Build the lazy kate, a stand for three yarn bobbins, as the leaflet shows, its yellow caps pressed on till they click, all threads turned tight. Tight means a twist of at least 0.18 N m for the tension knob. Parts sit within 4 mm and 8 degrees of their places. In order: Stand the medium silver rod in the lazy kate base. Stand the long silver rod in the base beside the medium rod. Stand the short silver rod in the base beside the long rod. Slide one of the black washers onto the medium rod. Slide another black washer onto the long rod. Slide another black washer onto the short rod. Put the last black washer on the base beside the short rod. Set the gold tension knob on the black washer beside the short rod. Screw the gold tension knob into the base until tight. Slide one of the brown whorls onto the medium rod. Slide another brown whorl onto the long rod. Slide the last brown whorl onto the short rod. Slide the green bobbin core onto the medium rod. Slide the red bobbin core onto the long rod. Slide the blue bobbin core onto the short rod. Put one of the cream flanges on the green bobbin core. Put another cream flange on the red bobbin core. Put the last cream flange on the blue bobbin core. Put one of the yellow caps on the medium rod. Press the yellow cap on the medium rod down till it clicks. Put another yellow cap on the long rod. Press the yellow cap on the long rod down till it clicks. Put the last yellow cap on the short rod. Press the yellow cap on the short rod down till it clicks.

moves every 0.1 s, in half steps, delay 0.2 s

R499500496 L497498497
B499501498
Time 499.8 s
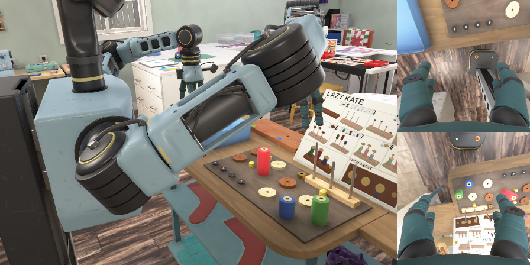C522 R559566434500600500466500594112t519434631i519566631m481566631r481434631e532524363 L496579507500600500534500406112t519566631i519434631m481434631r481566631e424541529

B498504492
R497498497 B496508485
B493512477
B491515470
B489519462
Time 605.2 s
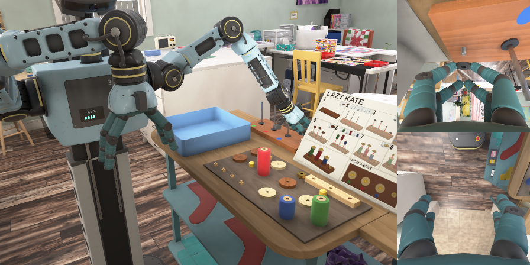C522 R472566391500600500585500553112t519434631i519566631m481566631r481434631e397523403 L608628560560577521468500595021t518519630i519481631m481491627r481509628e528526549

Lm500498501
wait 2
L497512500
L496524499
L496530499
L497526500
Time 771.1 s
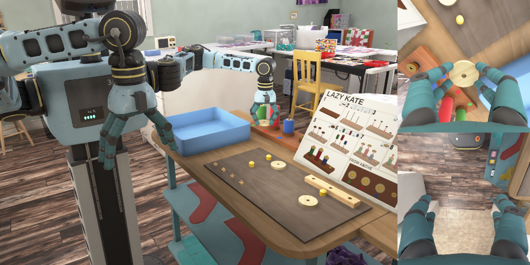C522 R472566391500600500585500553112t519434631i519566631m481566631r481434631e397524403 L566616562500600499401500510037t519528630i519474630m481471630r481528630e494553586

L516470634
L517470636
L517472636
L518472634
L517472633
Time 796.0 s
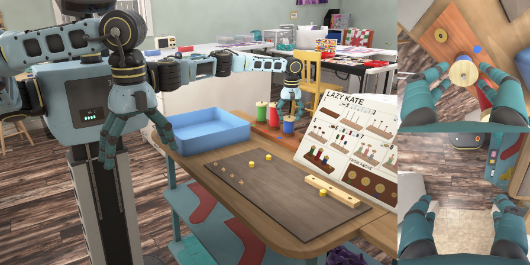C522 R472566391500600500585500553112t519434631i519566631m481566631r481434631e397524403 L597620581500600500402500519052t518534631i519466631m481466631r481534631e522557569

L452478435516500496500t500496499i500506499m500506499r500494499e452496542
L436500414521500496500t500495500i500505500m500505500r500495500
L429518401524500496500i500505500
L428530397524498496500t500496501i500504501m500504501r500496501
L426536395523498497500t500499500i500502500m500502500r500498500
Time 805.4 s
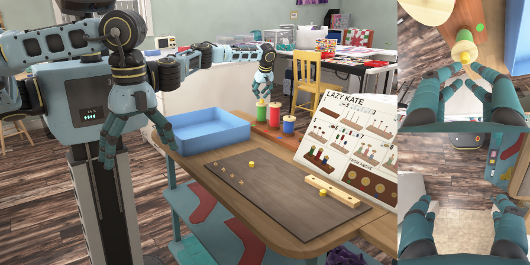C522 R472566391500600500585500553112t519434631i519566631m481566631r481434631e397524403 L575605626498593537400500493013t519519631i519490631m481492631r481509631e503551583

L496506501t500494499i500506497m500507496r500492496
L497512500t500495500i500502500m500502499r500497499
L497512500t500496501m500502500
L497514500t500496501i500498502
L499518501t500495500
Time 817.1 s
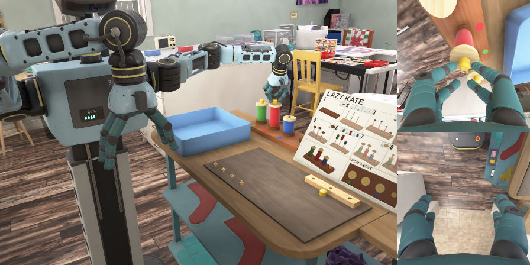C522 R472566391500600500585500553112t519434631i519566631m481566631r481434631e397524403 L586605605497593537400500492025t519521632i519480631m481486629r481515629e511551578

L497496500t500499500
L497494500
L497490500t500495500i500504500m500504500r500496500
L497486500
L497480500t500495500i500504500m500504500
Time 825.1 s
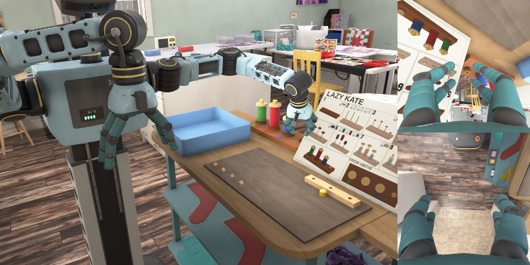C522 R472566391500600500585500553112t519434631i519566631m481566631r481434631e397523403 L594614525524587542413500550030t518523631i519477631m481477631r481523631e530554559

L506538370504538496500
L506538370504538493500
L507538371504536493500e525528407
L507536374504536493500
L507532377501534493500
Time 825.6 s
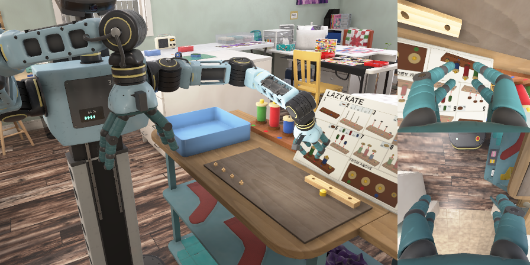C522 R472566391500600500585500553112t519434631i519566631m481566631r481434631e397523403 L596623496537585537430499572030t518523631i519477631m481477631r481523631e538562542

L504528397501530493500
L503522421500524494500
L500512455
L500504480
hold
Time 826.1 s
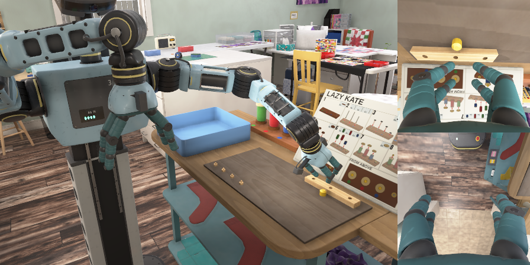C522 R472566391500600500585500553112t519434631i519566631m481566631r481434631e397523403 L598631472549582530448500586030t518523631i519477631m481477631r481523631e541567524

L499498501500502500500
hold
hold
hold
hold
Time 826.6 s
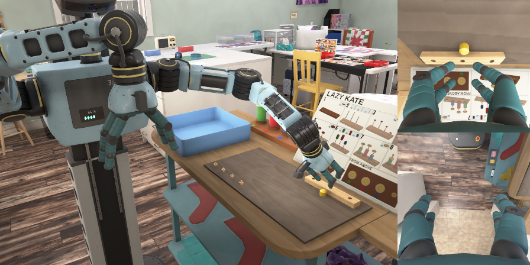C522 R472566391500600500585500553112t519434631i519566631m481566631r481434631e397523403 L598631469550582528451500587030t518523631i519477631m481477631r481523631e541567522

hold
L499496501
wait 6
L496514501
L497532500
L497546500
L497546500
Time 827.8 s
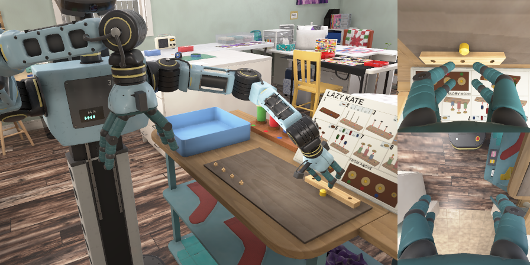C522 R472566391500600500585500553112t519434631i519566631m481566631r481434631e397523403 L599633469550582528451500587030t518523631i519477631m481477631r481523631e541567522

L496532501
hold
hold
L497498500t500494500i500506500m500505500r500495500
hold
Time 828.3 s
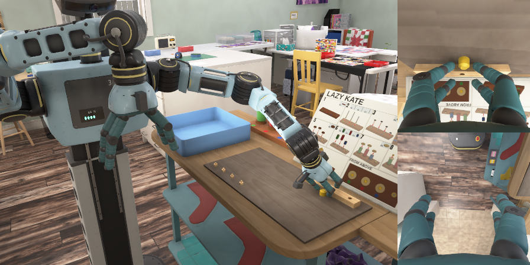C522 R472566391500600500585500553112t519434631i519566631m481566631r481434631e397523403 L599640469550582528451500587030t518523631i519477631m481477631r481523631e540570520

Lt500494500i500506500m500505500r500495500
Lt500495500i500505500m500505500r500495500
Lm500505500r500495500
Lt500497499i500505498m500503499r500497499
Lt500496498i500508497m500504498r500496498
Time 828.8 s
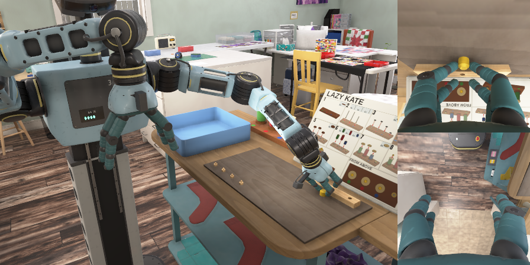C522 R472566391500600500585500553112t519434631i519566631m481566631r481434631e397523403 L599640469550582528451500587017t518516632i519483632m481483631r481517631e540571520

hold
Lt500494498i500509497m500504499r500495499
hold
Lr500498500
hold
hold
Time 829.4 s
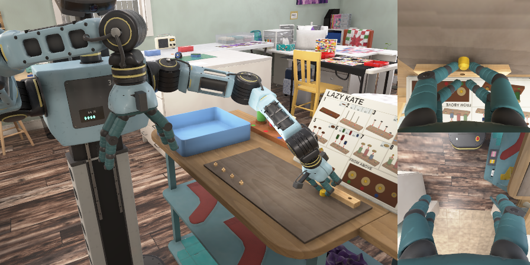C522 R472566391500600500585500553112t519434631i519566631m481566631r481434631e397523403 L599640469550582528451500587015t518515631i519484631m481489629r481511629e540571520

L497474503
L497448506
L499416521500498500500
L497400542500494500500
L497400571500490500500
L499412595501488499500
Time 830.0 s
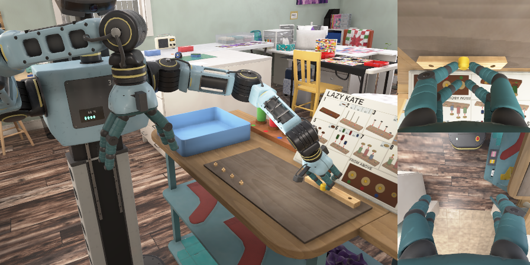C522 R472566391500600500585500553112t519434631i519566631m481566631r481434631e397523403 L599633470550582528451500587015t518515631i519484631m481490629r481510629e541568523

L499432615501486499500
L499448626501486499500
L499458632501484501500
L497462633501484501500
L497462633501484501500
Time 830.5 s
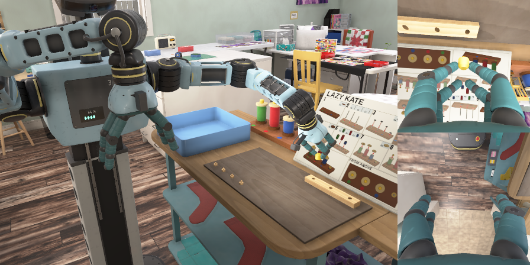C522 R472566391500600500585500553112t519434631i519566631m481566631r481434631e397523403 L599616490549582531445501583015t518515631i519484631m481490629r481510629e539561541

L497462633501484501500
L497460633500484500500e455480574
L497460633500484500500
L497462633500484500500
L497464633503484500500
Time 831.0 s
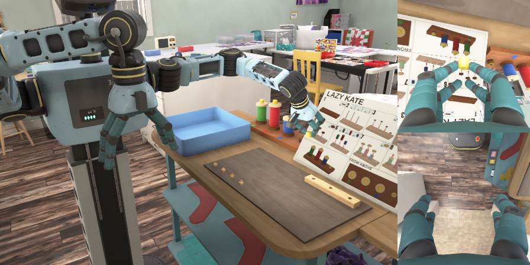C522 R472566391500600500585500553112t519434631i519566631m481566631r481434631e397523403 L599608518544582536436501577015t518515631i519484631m481490629r481510629e530554560

L499462632503486500500
L499462632503486500500
L497462630500486500500e453492538
L496462632500484500500e455496534
L496464632501484499500
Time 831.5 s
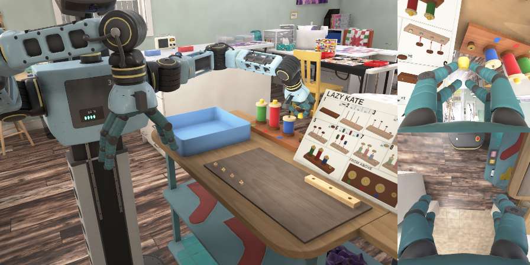C522 R472566391500600500585500553112t519434631i519566631m481566631r481434631e397524403 L599600546540582541428500570015t518515631i519484631m481490629r481510629e518550573

L497472630501484499500
L497502619501486499500
L497534602501488499500
L497556568
L497560537
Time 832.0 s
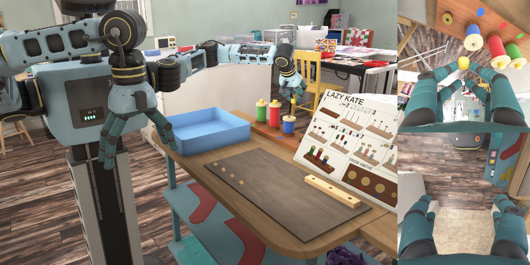C522 R472566391500600500585500553112t519434631i519566631m481566631r481434631e397524403 L599595574535582545421500561015t518515631i519484631m481490629r481510629e509549579

L496542513500498500500
hold
hold
L497500500
hold
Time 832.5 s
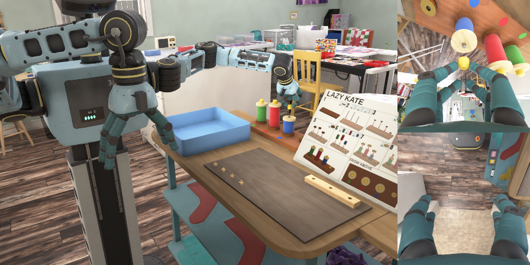C522 R472566391500600500585500553112t519434631i519566631m481566631r481434631e397524403 L599605583534582547419500558015t518515631i519484631m481490629r481510629e508550580

hold
hold
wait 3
L497514500
L497530500
L497538500
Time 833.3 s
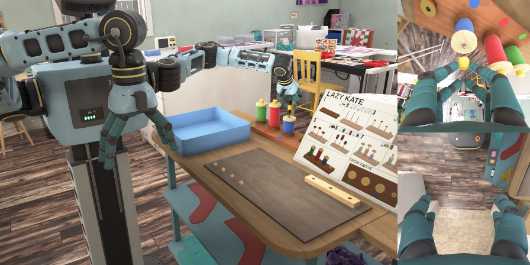C522 R472566391500600500585500553112t519434631i519566631m481566631r481434631e397524403 L599605583534582547419500558015t518515631i519484631m481490629r481510629e508550580

L496534501
L496528501e504510499
L496522501e504510499
L497514500e504508499
hold
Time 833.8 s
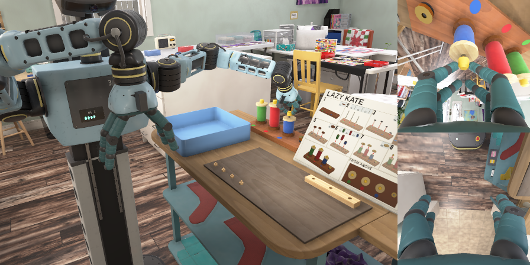C522 R472566391500600500585500553112t519434631i519566631m481566631r481434631e397524403 L599612583534582547419500558015t518515631i519484631m481490629r481510629e509551579

hold
hold
hold
L497498500t500497500i500505499
L499498499t500501500i500501500
Lt500502500i500498500m500498500r500502500
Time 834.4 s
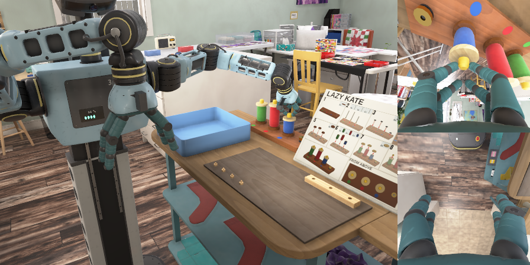C522 R472566391500600500585500553112t519434631i519566631m481566631r481434631e397523403 L599614583534582547419500558015t518515631i519484631m481490629r481510629e509552579

Lt500504499i500496499m500495500r500505500
L497494500
L497490500t500495500i500506500m500501502r500499502
L497484500t500496500i500504500m500501502r500499502
L497480500t500496500i500505500
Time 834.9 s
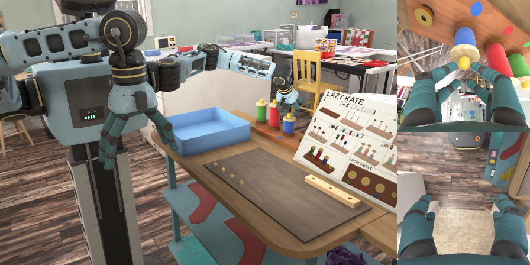C522 R472566391500600500585500553112t519434631i519566631m481566631r481434631e397523403 L599614583534582547419500558023t518519631i519480631m481486629r481514629e509552579

L497478500t500501500i500499500m500504501r500496501
L496480501i500499500r500495500
L496486501m500505500r500495500
Lm500506500r500494500
L497498500t500498499i500503499m500502499r500498499
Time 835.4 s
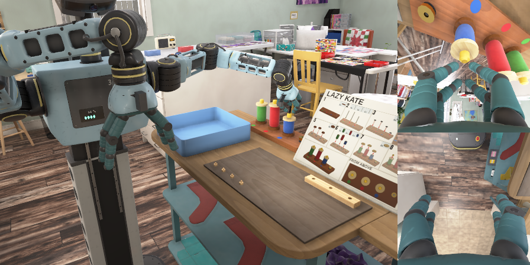C522 R472566391500600500585500553112t519434631i519566631m481566631r481434631e397523403 L599610583534582547419500558017t518517631i519484631m481490631r481509631e508551580

L499502501t500494499i500508498m500506497r500494497
L499506501t500495500i500505500m500503499r500497499
L497510500i500504500m500503500r500498500
L497512500t500496501i500503501
L497512500t500496501i500504501
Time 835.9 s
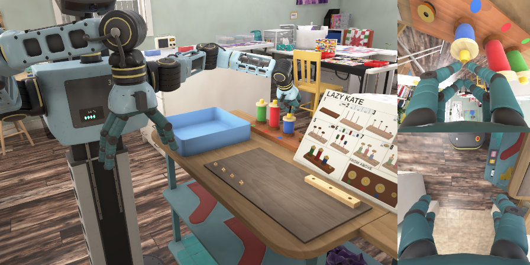C522 R472566391500600500585500553112t519434631i519566631m481566631r481434631e397523403 L599610583534582547419500558007t518512631i519489630m481493631r481506631e508551580

L497512500t500499500i500504500
L497512500t500498499i500504498m500506498r500494498
L499514501t501496497i500506496m500508496r500492496
L500512503t501497498i500504498m500506497r500494497
L500504503t500499500i500502500m500502499r500498499
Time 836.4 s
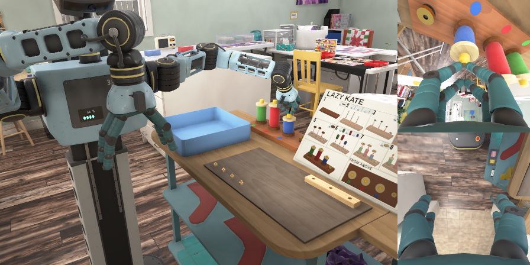C522 R471566391500600500585500553112t519434631i519566631m481566631r481434631e397523403 L599612583534582547419501558003t518510631i519491631m481494632r481506632e509551579

L500496503t500503501i500497501m500497500r500503500
L500490503t500505501i500495501m500494500r500506500
L500484503t500514501i500487501m500485500r500515500
Lt501514500i500487500m500487500r500513500
Lt501506500i500493500
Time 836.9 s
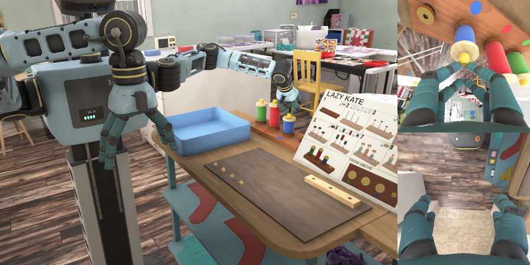C522 R472566391500600500585500553112t519434631i519566631m481566631r481434631e397524403 L599611583533582546419500558011t518514631i519487631m481490631r481510631e509551579

L494494500t500499500i500499500r500503500
Lt500497500i500501500
hold
hold
L486486486
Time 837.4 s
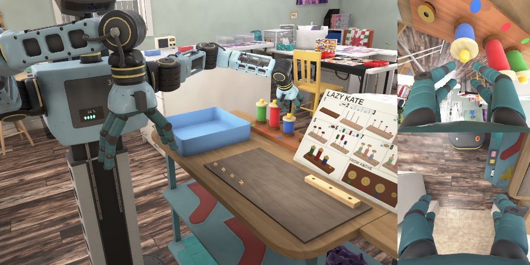C522 R472566391500600500585500553112t519434631i519566631m481566631r481434631e397523403 L599610583534582547419500558027t518522632i519478631m481479632r481521631e508551580

L473470467
L458452446e482496510
L448440431t500505500i500495500m500495500r500505500
L441432421t500517500i500484500m500484500r500517500
L436428417
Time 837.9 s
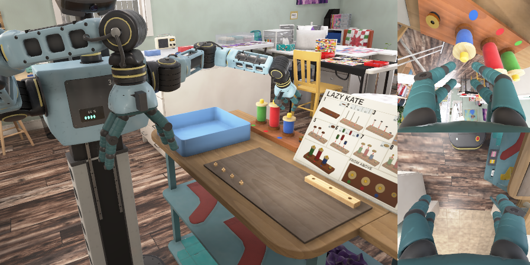C522 R472566391500600500585500553112t519434631i519566631m481566631r481434631e397524403 L595605577534582547419501558027t519522632i519478631m481478632r481521631e506550581

L434428417
L436432419
L445442434e506498497
L458454449e510504496
L473472470
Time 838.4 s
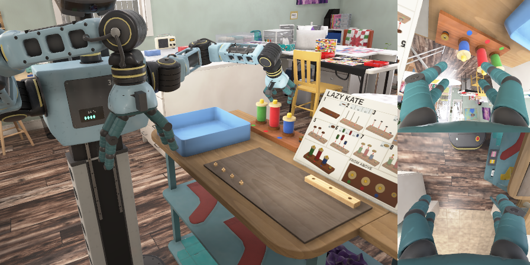C522 R472566391500600500585500553112t519434631i519566631m481566631r481434631e397524403 L582590559534581547419501558059t519538632i519463631m481463632r481537631e503548582

hold
hold
hold
hold
hold
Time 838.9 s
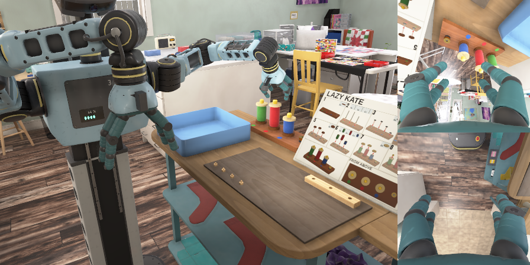C522 R472566391500600500585500553112t519434631i519566631m481566631r481434631e397524403 L578586554534582547419500558059t519538632i519463631m481463631r481538631e504548582

hold
L496498499
hold
hold
hold
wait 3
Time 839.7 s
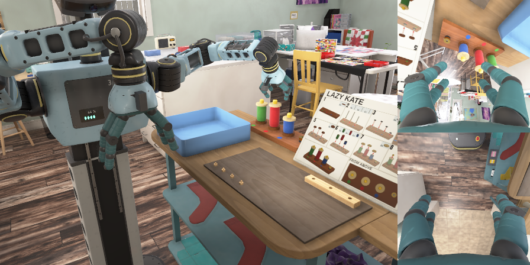C522 R472566391500600500585500553112t519434631i519566631m481566631r481434631e397524403 L577586554534582547419500558059t519538632i519463631m481463631r481538631e504548582

hold
hold
hold
hold
hold
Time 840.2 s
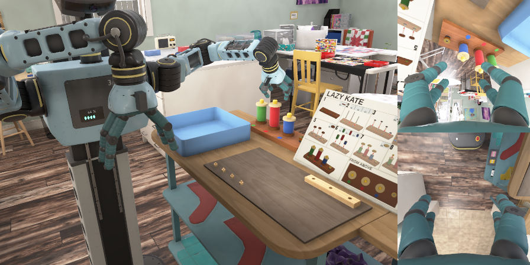C522 R472566391500600500585500553112t519434631i519566631m481566631r481434631e397524403 L577586554534582547419500558059t519538632i519463631m481463631r481538631e504548582

done
